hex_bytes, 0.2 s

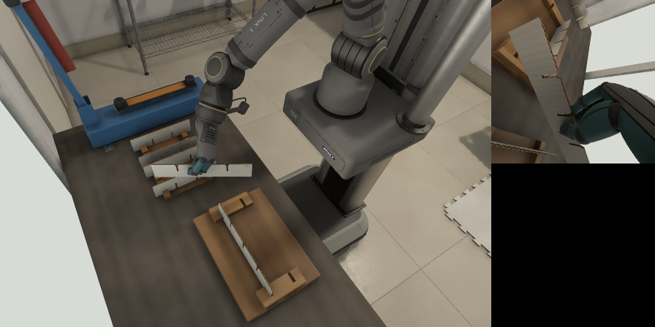R -85 587 418, -44 90 -4, 9 0 -100, 1, tips 12 32 104, 18 47 105, 3 46 105. Base. Camera 1503, 4 80 59, 100 -5 0

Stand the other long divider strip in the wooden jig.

8D78C77848C180397AFFF800800800800800800800800800800800800
